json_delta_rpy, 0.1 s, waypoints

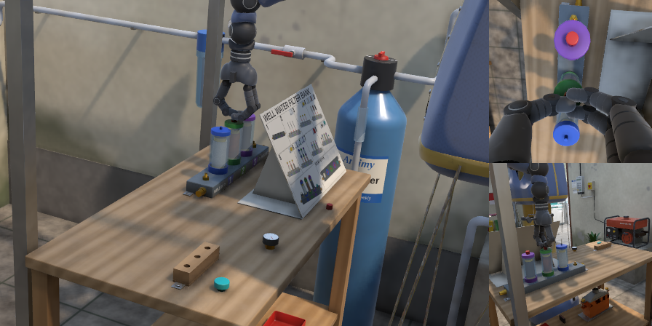R 797 -445 175, 1 -1 -100, -100 -1 -1, 0, tips 0 -4 153, 15 3 155, -15 3 156. Base. Camera -21 1427 798, 36 -87 -35, -91 -41 8

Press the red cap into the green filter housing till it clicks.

{"arm": {"position": {"x": -1.6, "y": -0.1, "z": -17.0}, "rotation": {"roll": 0.8, "pitch": 0.1, "yaw": 0.0}, "thumb": {"thumb_x": 0.0, "thumb_y": 13.0, "thumb_z": -7.2}, "index": {"index_x": 0.0, "index_y": -13.1, "index_z": -5.4}, "middle": {"middle_x": 0.0, "middle_y": -10.9, "middle_z": -6.4}}}
